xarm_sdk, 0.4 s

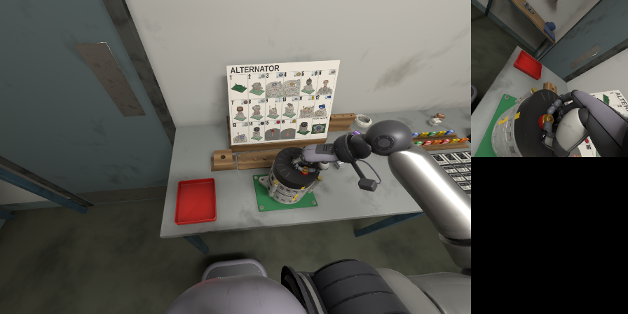R 353 -232 194, 1 1 -100, 50 87 1, 4, tips 10 29 90, 16 52 92, 5 38 53, -9 36 47. Base. Head -6 54. Camera 122 -10 617, 58 -6 -81, -10 -100 0
arm.set_servo_cartesian([353.4, -231.9, 194.5, 179.3, 0.1, 150.2])
arm.set_gripper_position(40)
arm.move_thumb(9.8, 28.7, 90.3)
arm.move_index(15.8, 52.4, 92.0)
arm.move_middle(5.5, 37.7, 52.8)
arm.move_ring(-8.7, 36.1, 46.8)
base.move(0.0, 0.0, 0.0)
head.move(-5.6, 54.4)

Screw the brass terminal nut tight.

arm.set_servo_cartesian([353.9, -231.9, 194.0, 179.5, 0.1, 149.9])
arm.set_gripper_position(98)
arm.move_thumb(9.0, 24.3, 90.2)
arm.move_index(15.8, 56.7, 92.2)
arm.move_middle(5.5, 37.0, 53.3)
arm.move_ring(-8.7, 35.6, 47.3)
base.move(-0.1, -0.2, 0.0)
